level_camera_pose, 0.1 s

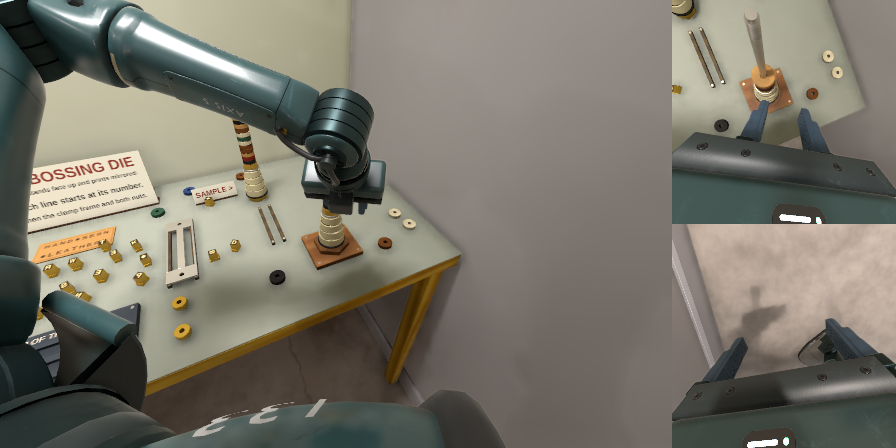R 325 955 -276, -3 98 -19, -83 -13 -54, 110. L 19 295 375, 7 86 50, 99 0 -15, 42. Base. Head 21 42. Camera 1275, 0 67 74, 100 0 0
R581739181497598481417487446110 L505574344507586550599500485042 B500500500 E500500

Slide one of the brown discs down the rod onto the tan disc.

L515580345508586550599500485042 E500499
